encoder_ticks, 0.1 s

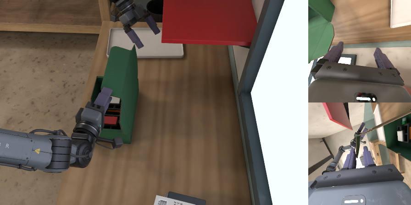R joints 14 51 -66 82 -18 55 -65, 327 -141 235, 12 99 -2, -14 -1 -99, 25. L joints 51 56 -123 107 27 -30 67, 387 216 177, 63 -32 -71, 46 89 1, 94. Torso joints 742. Base. Camera 568 -713 937, -11 63 -77, 99 17 0
2208,2626,1299,2977,1846,2678,1313,25,2624,2688,644,3264,2359,1706,2812,94,742,0,0,2048

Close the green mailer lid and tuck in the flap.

2207,2651,1312,2975,1826,2698,1353,25,2624,2687,644,3263,2359,1705,2812,94,742,0,0,2048
